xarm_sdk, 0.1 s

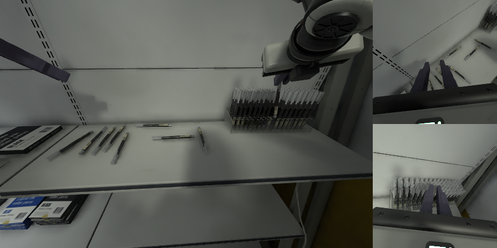R 592 -165 1290, 84 -22 -49, -11 -96 25, 9. L 406 405 1313, 70 -23 -67, -31 -95 0, 30. Base. Head 13 31. Camera 158 21 1367, 83 20 -51, 23 -97 0
right.set_servo_cartesian([591.9, -164.8, 1290.0, 153.4, -56.8, 16.1])
right.set_gripper_position(63)
left.set_servo_cartesian([405.8, 405.5, 1313.3, 179.7, -47.9, -17.8])
left.set_gripper_position(198)
base.move(0.0, 0.0, 0.0)
head.move(13.2, 31.0)

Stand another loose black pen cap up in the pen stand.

right.set_servo_cartesian([590.9, -163.7, 1286.5, 153.3, -56.9, 16.2])
right.set_gripper_position(3)
left.set_servo_cartesian([405.3, 405.3, 1313.6, 179.7, -47.9, -17.8])
base.move(-0.2, -0.1, 0.0)
